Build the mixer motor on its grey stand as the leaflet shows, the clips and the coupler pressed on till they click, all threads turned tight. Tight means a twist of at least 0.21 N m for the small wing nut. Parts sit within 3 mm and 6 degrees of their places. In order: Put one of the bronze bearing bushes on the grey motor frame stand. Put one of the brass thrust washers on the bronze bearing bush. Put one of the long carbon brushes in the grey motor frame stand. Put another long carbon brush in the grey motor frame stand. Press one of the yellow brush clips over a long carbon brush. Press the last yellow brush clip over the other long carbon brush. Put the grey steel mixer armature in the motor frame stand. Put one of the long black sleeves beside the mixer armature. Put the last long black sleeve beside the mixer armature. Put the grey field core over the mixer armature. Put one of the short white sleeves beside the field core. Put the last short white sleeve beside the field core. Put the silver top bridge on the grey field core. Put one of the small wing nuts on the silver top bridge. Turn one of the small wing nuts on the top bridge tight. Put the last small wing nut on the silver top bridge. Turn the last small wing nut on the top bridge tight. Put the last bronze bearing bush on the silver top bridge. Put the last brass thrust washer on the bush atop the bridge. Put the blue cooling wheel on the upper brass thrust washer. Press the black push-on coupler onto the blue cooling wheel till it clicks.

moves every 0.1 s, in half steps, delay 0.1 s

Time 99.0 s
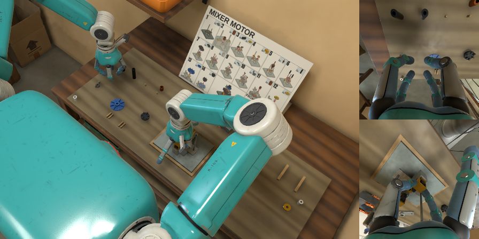C557 R512739379500600500423500563016t500485623i594500610m500514622r406500610e549641336 L450730444500600500600500510032t500523623i522500623m500478623r477500623e394632439

R500498497
hold
hold
R501498498
R501500498
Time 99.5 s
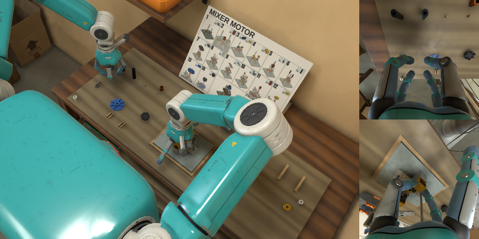C557 R512739379500600500423500563016t500485623i594500610m500514622r406500610e550641336 L450730444500600500600500510032t500523623i522500623m500478623r477500623e394632439

R498506499
R498510499
R500512497
R500514497
R500514497
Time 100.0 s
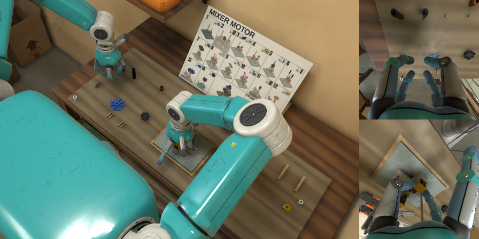C557 R512740379500600501423500563015t500486622i594500610m500514621r406500610e550642336 L450730444500600500600500510032t500523623i522500623m500478623r477500623e394632439

hold
hold
R500506497
R500500497
R500496497
R500494497
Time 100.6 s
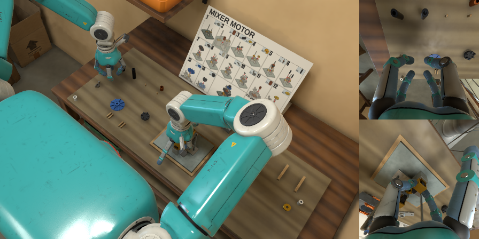C557 R512740379500600500423500563015t500486622i594500610m500515621r406500610e550642336 L450730444500600500600500510032t500523623i522500623m500478623r477500623e394632439

hold
hold
Rt500511494m500483491r498500498
R501498498t500499500m500499500r501500500
Rt500498500m500501500r501500500
Rt500497500m500502500
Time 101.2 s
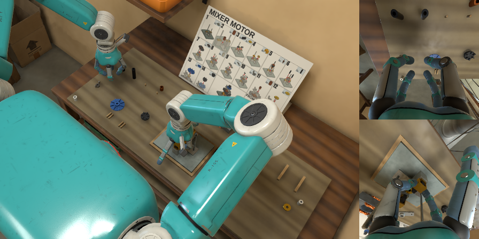C557 R512740379500600500423500563017t500485622i594500610m500516622r406500610e550642336 L450730445500600500600500510032t500523623i522500623m500478623r477500623e394632439

Rt500497500m500503499r498500498
R498494499t500497500
R498466499
R497442497
R497456497t500498501i501500499m500502501
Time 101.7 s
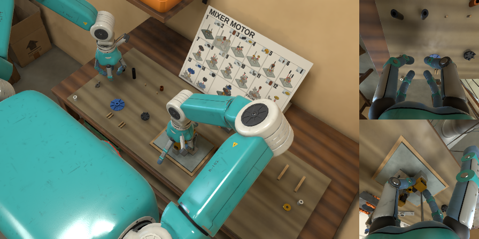C557 R512737379500600500423500563025t500481622i594500610m500519622r409500613e550640335 L450730445500600500600500510032t500523623i522500623m500478623r477500623e394632439

R498482499i502500499r494500495
Rt500498500m500502501
Rt500498500r494500495
Rr498500498
Rt500492503i497500503m500508503r503500503
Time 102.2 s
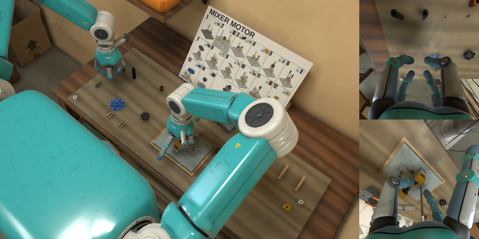C557 R512732379500600500423500563029t500479623i596500609m500521623r405500609e551637333 L450730445500600500600500510032t500523623i522500623m500478623r477500623e394632439

Rt500476505i490500508m500524505r511500508
R498498499t500461503i482500512m500540503r518500512
Rt500461498i480500512m500543498r519500511
Rt500470495i485500508m500532495r514500507
hold
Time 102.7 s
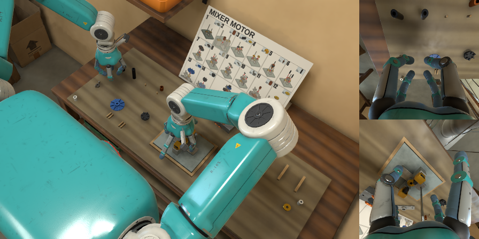C557 R512732379500600500423500563100t500443627i581500619m500556628r419500619e551637333 L450730444500600500600500510032t500523623i522500623m500478623r477500623e394632439

hold
Rt500498499
R498494499t500505500i495500500m500497500r506500501
R498474499t500513500i487500500m500488500r513500501e497482495
R500450497r513500500e496466486
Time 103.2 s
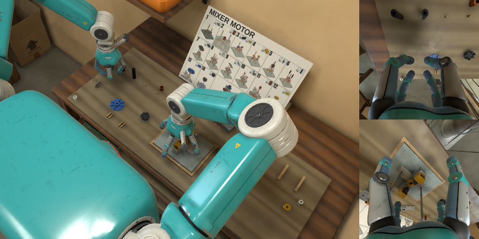C557 R512732379500600500423500563126t500428623i572500623m500572623r428500623e551637333 L450730444500600500600500510032t500523623i522500623m500478623r477500623e394632439

R501424498t500510499i489500499m500490499r511500499
R511412499t500506499i489500499m500490499r510500499
R541428500500496500500t500505500i489500500m500489500r512500500
R571460501498492499500t500505500i488500500m500488500r513500500
R590494501498490499500t500505500i487500500m500488500r513500500
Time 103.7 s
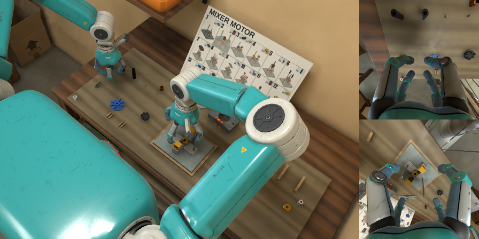C557 R516714379500600501422500562097t500444623i554500623m500554623r446500623e553628325 L450730444500600500600500510032t500523623i522500623m500478623r477500623e394632439

R596516503500490500500t500507500i488500500m500488500r512500500e537526471
R596526503500490500500t500508500i489500500m500488500r506500500e533528475
R596526503500488500500t500509500i495500500m500495500r505500500e529530477
R594526502500488500500t500509500i496500500m500495500r504500500
R594526502500490500500t500510500r504500500
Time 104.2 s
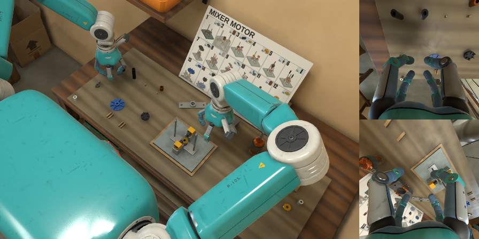C557 R541718380500600500416500554071t500454623i538500623m500539623r460500623e562634317 L450730444500600500600500510032t500523623i522500623m500478623r477500623e394632439

R596524503501490498500t500505499i490500498m500489498r509500498
R596524503501488498500t500502500i499500500m500498500r502500500
R596524503501490498500t500505500i493500499m500493499r507500499e514534496
R591524502501490498500t500502501i503500501m500504501r497500501e510532500
R571520501500492500500
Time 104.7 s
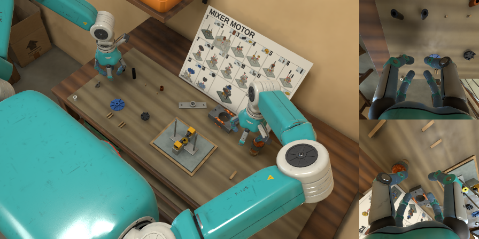C557 R567726381500600500411500546057t500463623i533500622m500532623r467500622e568645314 L450730444500600500600500510032t500523623i522500623m500478623r477500623e394632439

R548512501500494500500
R523504501m500502500
hold
hold
R500496497
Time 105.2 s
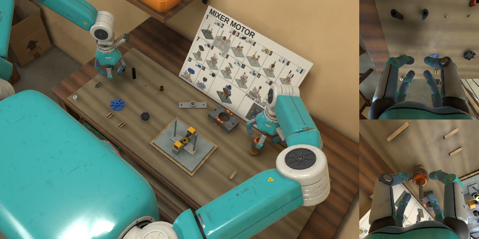C557 R579729381500600500409500542058t500464623i535500623m500536623r464500623e569650314 L450730444500600500600500510032t500523623i522500623m500478623r477500623e394632439

hold
hold
hold
R494514501
R494532501
R496540499
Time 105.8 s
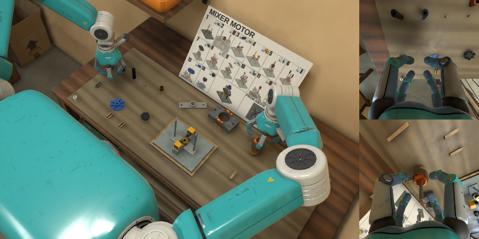C557 R578730381500600500409500542058t500464623i535500623m500536623r464500623e569650314 L450730444500600500600500510032t500523623i522500623m500478623r477500623e394632439

R496536499
R496522499
R498506499
hold
hold
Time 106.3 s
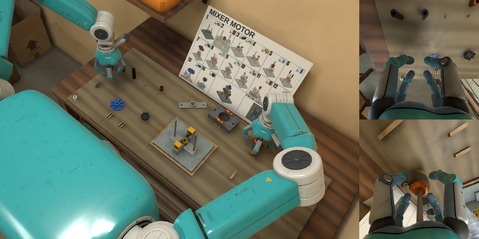C557 R578738382500600500409500542058t500464623i535500623m500536623r464500623e569655316 L450730444500600500600500510032t500523623i522500623m500478623r477500623e394632439

Rt500505500i496500500m500496500r504500500
Rt500506500i495500500m500495500r505500500
Rt500506500i495500500m500495500
Rt500506500i495500500m500495500r505500500
Rt500506500i495500500m500495500r505500500
Rt500506500i495500500m500495500r505500500
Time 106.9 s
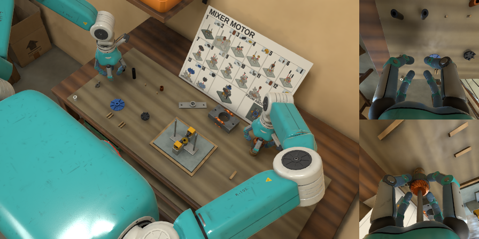C557 R578738382500600500409500542045t500472623i529500623m500530623r470500623e569655316 L450730444500600500600500510032t500523623i522500623m500478623r477500623e394632439

Rt500506500i495500500m500495500r505500500
Rt500501500i500500499m500495500r505500500
Ri500500499m500495500r505500500
Rm500500499r505500500
Rt500503499m500498500r501500500
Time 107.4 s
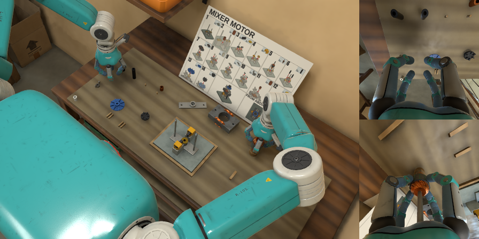C557 R578738382500600500409500542038t500474624i529500623m500525623r477500624e569655316 L450730445500600500600500510032t500523623i522500623m500478623r477500623e394632439

Rt500516494i481500493m500481492r518500492
Rt500527485i465500481m500465479r532500479
Rt500531481i460500474m500460471r538500472
hold
Rt500530481i460500473m500460471
Ri459500472m500460470r537500472
Rt500531480i459500471m500459469r537500471
Ri458500470m500459468r538500470
R498492499t500532479i458500469m500458467r539500469
R498472499t500532478m500458466
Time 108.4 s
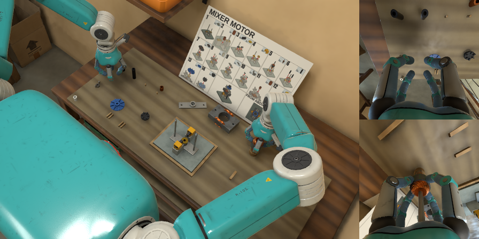C557 R578738382500600500409500542033t500477623i526500622m500523623r479500622e569655316 L450730444500600500600500510032t500523623i522500623m500478623r477500623e394632439

R498448499e498468493
R494424501501498498500e496454489
R487408503e494450492
R463418514500490500500
R438440522500482500500
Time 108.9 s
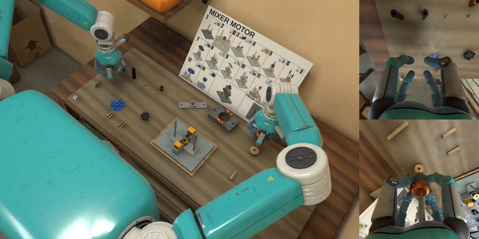C557 R577725382501600500409500541033t500477623i527500622m500523623r479500622e568647314 L450730444500600500600500510032t500523623i522500623m500478623r477500623e394632439

R419468532500478500500
R414486536500478500500e473488540
R408496536500478500500
R410494535500480500500
R408494530500478500500
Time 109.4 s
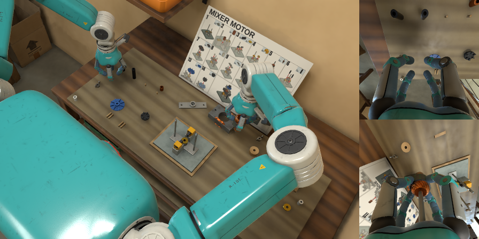C557 R557717391500600500403500523033t500477623i527500622m500523623r480500622e562642321 L450730445500600500600500510032t500523623i522500623m500478623r477500623e394632439

R407496525500478500500e467496540
R406500508500478500500e470488530
R405502490500478500500t500532479i457501468m501458466e476486519
R410504468500480500500i457501468m501458466r539501469e486486507
R419504457500480500500i457501468m501458466r539501469e492484501
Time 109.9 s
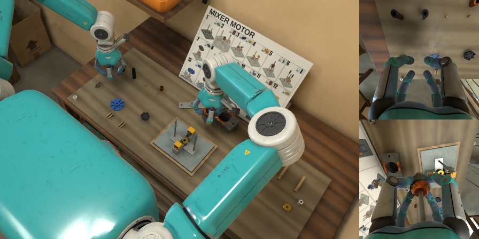C557 R532718395501600500400501503033t500477623i526500622m500523623r479500622e555640330 L450731445500600500600500510032t500523623i522500623m500478623r477500623e394632439

R436502461500484500500i457501468m501458466r539501469e494486501
R456502472500488500500i457501468m501458466r539501469e496492502
R477498484i457501468m502458466r539501469e497496500
R492496494i457501468m502458466r539501469e498498499
Ri457501468m502458466r539501469
